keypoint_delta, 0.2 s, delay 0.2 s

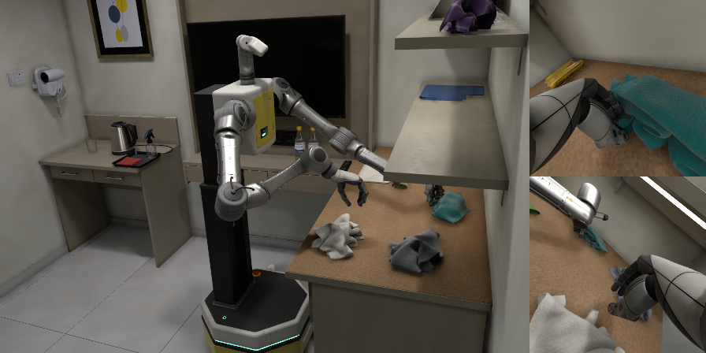R 281 734 1572, 17 99 0, 98 -17 -4, 22, tips 15 32 134, 25 70 135, 7 70 136, -11 70 131. L 670 869 1818, 14 98 -13, -79 3 -62, 32, tips 14 -24 134, 25 -74 136, 6 -70 135, -11 -67 131. Base. Camera 887, -2 36 93, 100 7 0

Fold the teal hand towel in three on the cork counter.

R501500500503500499494501500t500501500i500501500m500501500 L500504499516500513479502484t502491500i500502499m500506500r500508500 B500500500
